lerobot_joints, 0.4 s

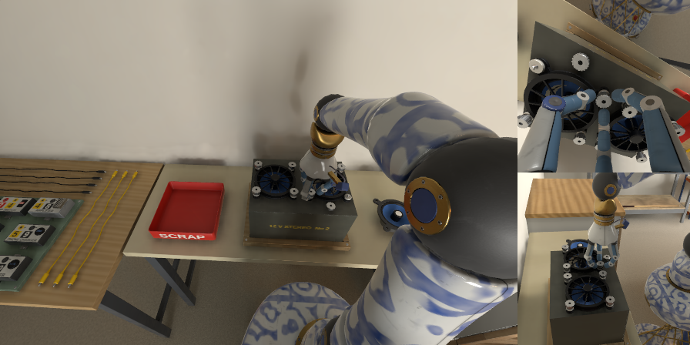R joints 12 4 16 113 -1 63 -82, 426 25 215, 1 0 -100, 5 100 0, 29, tips 0 -22 146, 19 11 146, -19 12 146. Torso joints 486. Base. Camera 20 155 711, 69 4 -73, 5 -100 0
{"j1.pos": 11.5, "j2.pos": 4.3, "j3.pos": 16.3, "j4.pos": 112.7, "j5.pos": -1.4, "j6.pos": 62.9, "j7.pos": -81.6, "grip.pos": 20, "thumb_x.pos": 0.0, "thumb_y.pos": -22.3, "thumb_z.pos": 146.4, "index_x.pos": 19.5, "index_y.pos": 11.2, "index_z.pos": 146.4, "middle_x.pos": -19.1, "middle_y.pos": 11.5, "middle_z.pos": 146.0, "t1.pos": 486.2, "forward.pos": 0.0, "left.pos": 0.0, "turn_left.pos": 0.0}

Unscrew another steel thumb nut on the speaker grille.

{"j1.pos": 8.7, "j2.pos": 4.5, "j3.pos": 13.2, "j4.pos": 112.5, "j5.pos": -1.0, "j6.pos": 63.1, "j7.pos": -25.6, "grip.pos": 21, "thumb_x.pos": 0.0, "thumb_y.pos": -22.2, "thumb_z.pos": 146.6, "index_x.pos": 19.0, "index_y.pos": 11.6, "index_z.pos": 146.9, "middle_x.pos": -19.8, "middle_y.pos": 11.5, "middle_z.pos": 146.5, "t1.pos": 486.2, "forward.pos": -0.1, "left.pos": 0.0, "turn_left.pos": 0.0}
